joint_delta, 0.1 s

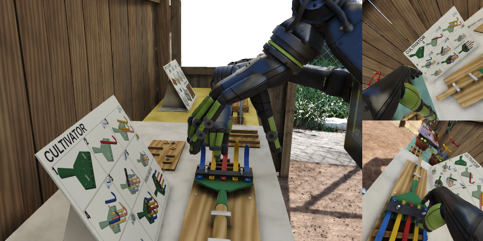R joints 99 40 -94 106 105 -53 -12, 439 -43 104, -2 1 -100, 25 97 0, 22, tips 15 21 124, 16 73 125, 6 43 73, -10 40 63, -22 40 57. L joints 96 73 -52 117 86 -101 41, 403 329 272, 0 0 -100, -100 0 0, 96, tips 15 12 123, 21 -106 124, 4 -106 125, -13 -107 122, -28 -104 102. Torso joints 325. Base. Camera 406 814 451, 16 -95 -28, -99 -16 -1

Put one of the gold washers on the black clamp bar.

R529512488524450512611501t500500500i500500500m500500500r500500501l500500501 B500500500
